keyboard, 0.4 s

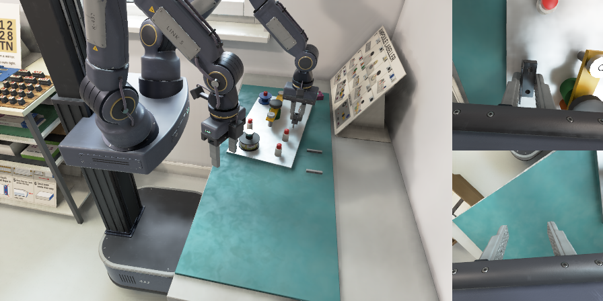R -6 524 587, 0 100 0, 61 0 79, 57. L 252 653 938, 0 100 0, -93 0 36, 20. Base. Camera 714, 0 66 75, 100 0 0

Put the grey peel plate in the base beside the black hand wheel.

L> a1 f6 w3 x20
